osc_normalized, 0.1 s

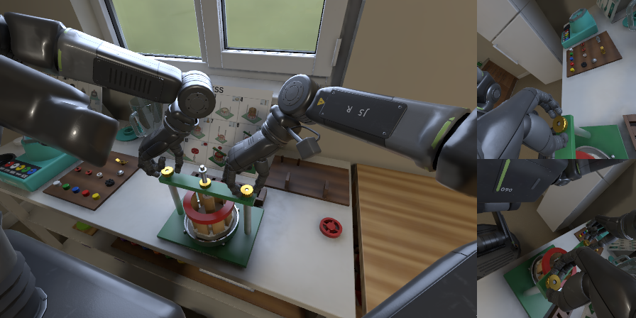R 425 -112 927, -1 -1 -100, -39 92 -1, 22, tips 15 28 124, 24 66 125, 6 65 125, -10 43 56, -22 42 51. L 421 99 929, -1 0 -100, 42 -91 -1, 34, tips 15 -22 124, 24 -71 125, 7 -71 125, -10 -41 66, -22 -39 59. Base. Camera 113 -221 1288, 71 29 -64, 35 -94 -4

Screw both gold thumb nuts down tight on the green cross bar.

[0.003, 0.000, 0.007, -0.001, -0.004, -0.242, 0.86, 0.000, 0.000, 0.000, 0.000, 0.000, 0.000, 0.000, 0.000, 0.000, 0.000, 0.000, 0.000, 0.000, 0.000, 0.000, -0.002, 0.001, 0.001, 0.000, 0.000, 0.000, 0.30, 0.000, 0.000, 0.000, 0.000, 0.000, 0.000, 0.000, 0.000, 0.000, 0.000, 0.000, 0.000, 0.000, 0.000, 0.000, 0.000, 0.000, 0.000]
